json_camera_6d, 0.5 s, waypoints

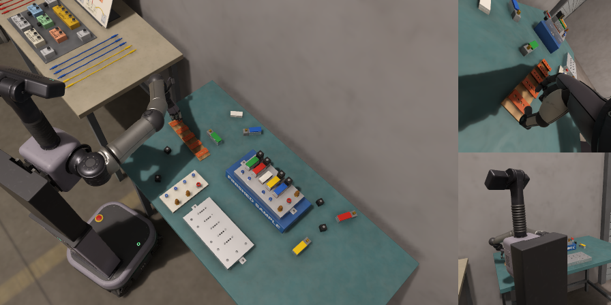R -259 -171 1741, -3 51 86, 66 66 -36, 22, tips 13 15 90, 14 63 92, 5 36 62, -8 34 55. Base. Camera 2323, 4 -51 -86
{"arm": {"position": [-0.259, -0.171, 1.741], "rotation": [0.753, -0.553, 0.357, 0.657, 0.660, -0.364], "gripper": 0.022, "thumb": [0.013, 0.015, 0.090], "index": [0.014, 0.063, 0.092], "middle": [0.005, 0.036, 0.062], "ring": [-0.008, 0.034, 0.055]}, "base": [0.000, 0.000, 0.000]}

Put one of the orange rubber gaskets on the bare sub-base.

{"arm": {"position": [-0.261, -0.143, 1.779], "rotation": [0.787, -0.517, 0.337, 0.616, 0.688, -0.383], "gripper": 0.022, "thumb": [0.013, 0.015, 0.090], "index": [0.014, 0.064, 0.092], "middle": [0.005, 0.036, 0.062], "ring": [-0.008, 0.034, 0.055]}, "base": [0.000, 0.000, 0.000]}
